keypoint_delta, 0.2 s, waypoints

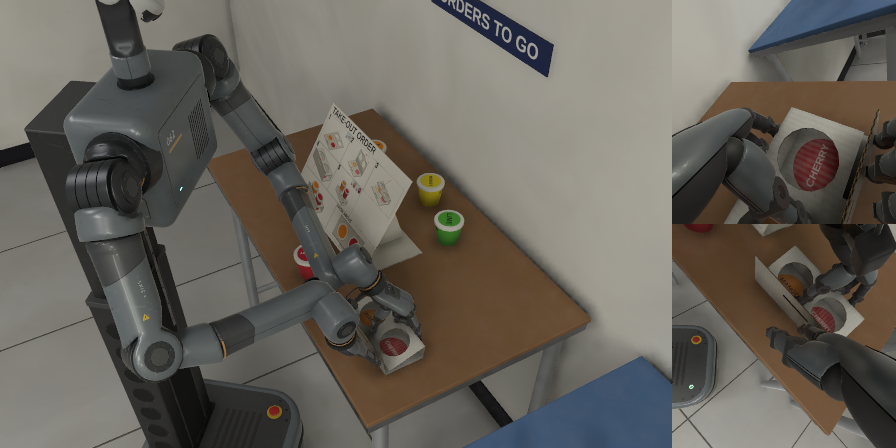R -62 1227 892, -39 89 -22, 66 44 61, 47, tips 71 87 86, 34 146 92, 6 156 98, -22 147 94. L 86 1259 1025, -4 100 -3, -99 -4 12, 62, tips 16 7 123, 29 -101 124, 6 -44 70, -13 -41 63. Base. Camera 1287, -3 67 75, 100 4 0

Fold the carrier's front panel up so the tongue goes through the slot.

R506499503498499497505502503t500500500i500500500m500502496r499504494 L496504499506501500497500499t501499501i500505501m500500500r500499499
